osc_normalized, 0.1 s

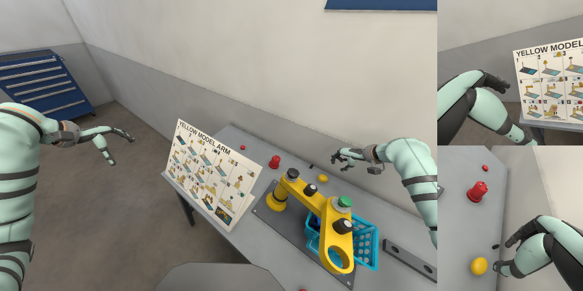R 500 -479 155, 2 -6 -100, 92 40 -1, 16, tips 13 19 105, 13 59 105, 5 36 62. L 419 308 310, -3 -42 -91, -100 9 0, 81, tips 13 10 103, 18 -89 104, 3 -90 105. Base. Head 2 40. Camera 114 2 633, 72 2 -70, 3 -100 0

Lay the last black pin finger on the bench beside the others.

[0.130, 0.001, -0.050, -0.052, -0.026, 0.037, 0.61, 0.000, 0.000, 0.000, 0.000, 0.000, 0.000, 0.000, 0.000, 0.000, 0.000, 0.000, 0.000, 0.000, 0.000, 0.000, -1.00, 0.000, 0.000, 0.000, 0.000, 0.000, 0.000, 0.000, 0.000, 0.000, 0.000, 0.000, 0.000, 0.000, 0.000]
